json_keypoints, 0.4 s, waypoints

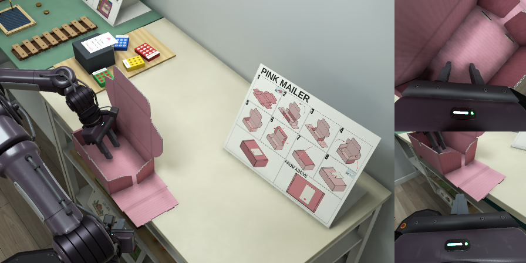R 296 -243 816, 61 63 -48, 74 -67 6, 0. L 423 7 821, 20 -32 -93, -85 -53 0, 44. Base. Camera -63 -1048 2090, 43 54 -73, 78 -62 0
{"right": {"points": [222.1, -318.3, 872.9, 288.4, -236.1, 815.1, 303.1, -249.5, 816.4]}, "left": {"points": [398.8, 45.4, 932.1, 396.0, -10.2, 821.2, 449.7, 23.8, 821.0]}, "base": [0.0, 0.0, 0.000]}

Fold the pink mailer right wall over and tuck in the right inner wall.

{"right": {"points": [208.5, -323.0, 818.5, 287.2, -241.6, 777.4, 300.6, -257.1, 777.4]}, "left": {"points": [399.0, 45.6, 918.6, 396.4, -10.1, 807.7, 450.0, 24.0, 807.5]}, "base": [-0.1, 0.1, 0.000]}
